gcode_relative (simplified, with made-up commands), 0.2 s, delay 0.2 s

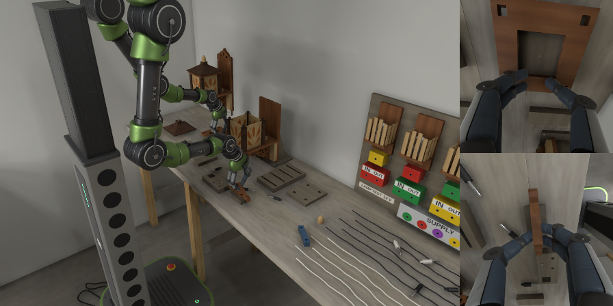R 380 -184 871, 0 0 -100, -100 -1 0, 7, tips 0 -11 144, 12 13 146, -12 13 146. L 624 307 857, -1 0 -100, 100 1 -1, 28, tips 0 23 146, 12 -22 147, -12 -22 147. Base. Camera -338 -1136 1711, 50 71 -50, 81 -59 -3

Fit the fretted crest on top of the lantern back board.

T1 G91 G1 X10.3 Y10.6 Z44.4 A0.0 B0.0 C0.0 S0.0
T2 G91 G1 X0.0 Y0.0 Z0.0 A0.0 B0.0 C0.0 S106.2
T2 M100 (thumb) 0.0 16.3 0.2
T2 M100 (index) 0.0 -16.3 0.2
T2 M100 (middle) 0.0 -14.4 0.2
